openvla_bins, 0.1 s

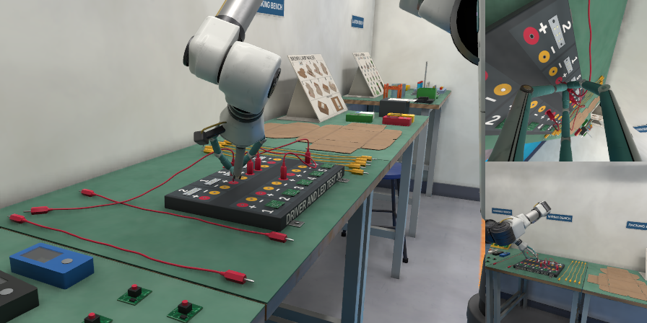R -18 12 925, -11 49 87, 0 -87 49, 2, tips 0 -4 197, 8 3 198, -9 4 198. Base. Camera 1102, 1 -97 -25

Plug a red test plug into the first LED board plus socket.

128 130 128 128 128 128 0 128 128 128 128 128 128 128 128 128 128 128 128
